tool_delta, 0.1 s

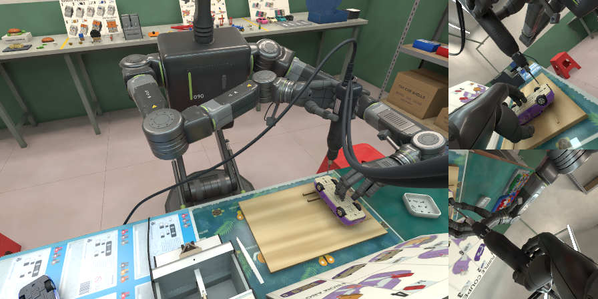R 272 303 513, 36 -5 -93, 93 5 35, 35, tips 16 21 124, 21 71 126, 4 71 125, -12 70 122, -28 69 109. L 322 515 454, -47 86 -17, 83 50 25, 48, tips 15 -16 124, 24 -78 125, 6 -79 125, -10 -40 66, -22 -39 60. Base. Camera 1312, -1 61 79, 100 2 0

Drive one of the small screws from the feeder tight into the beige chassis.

R505499499500500499485t493536487i499480494m500490497r501496499l500498500 L501510513496502499485t500500500i500500501m500519497r500500500l500500500 B500500500
